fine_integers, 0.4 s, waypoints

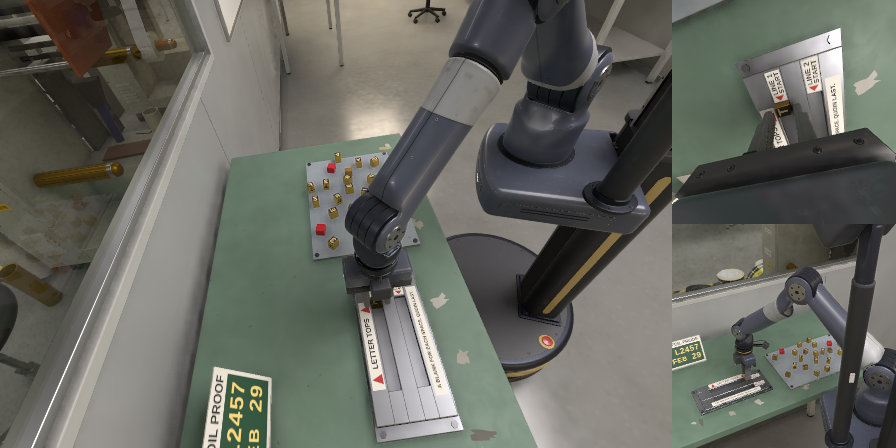R 344 448 35, 0 0 -100, -92 -40 0, 29. Base. Camera 280 733 594, 27 -60 -75, -95 -30 -10
34393,44770,3478,26291,-17158,-34,2891,0,0,0

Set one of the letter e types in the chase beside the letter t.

36268,42038,5740,26636,-16626,-153,2891,0,-10,1
